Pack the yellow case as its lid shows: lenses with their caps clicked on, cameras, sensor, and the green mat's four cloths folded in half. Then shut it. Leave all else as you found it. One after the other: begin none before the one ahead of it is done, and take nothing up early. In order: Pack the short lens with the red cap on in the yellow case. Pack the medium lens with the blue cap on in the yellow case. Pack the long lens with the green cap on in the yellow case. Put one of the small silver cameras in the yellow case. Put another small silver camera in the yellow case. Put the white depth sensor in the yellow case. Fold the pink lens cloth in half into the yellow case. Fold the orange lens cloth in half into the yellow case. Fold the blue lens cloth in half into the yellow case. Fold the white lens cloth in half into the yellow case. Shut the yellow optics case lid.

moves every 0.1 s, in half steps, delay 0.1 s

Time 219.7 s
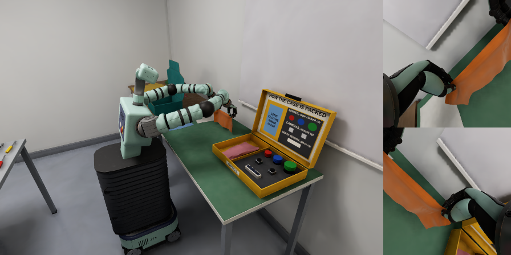C527 R567652590500600500589500545000t513539602i518551604m503549604e515602511 L547652630500600500410500456000t515468604i518454605m504462605e455612645

hold
Ri499495499m500499499
Rt500505498m500498499
Ri500495498
hold
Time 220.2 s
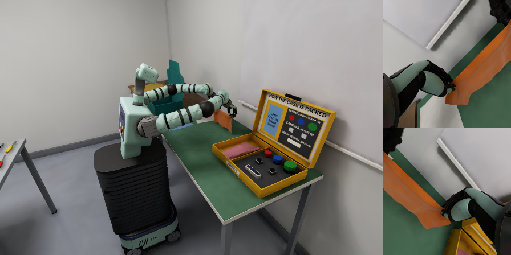C527 R567652590500600500589500545000t513539602i517551604m503549604e515602511 L547652630500600500410500456000t515468604i518454605m504462605e455612645

Rt501505498
hold
hold
hold
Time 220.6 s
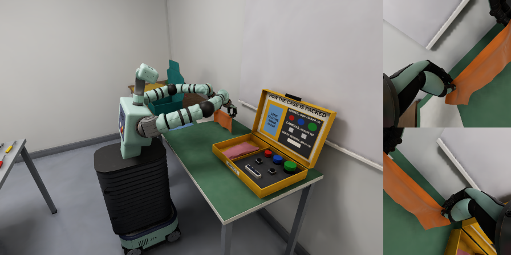C527 R567652590500600500589500545000t513539602i518551604m503549604e515602511 L547652630500600500410500456000t515468604i518454605m504462605e455612645

hold
hold
R492496498500502500500 L496496501500502500500
R488498499500504500500 L495496505500504500500
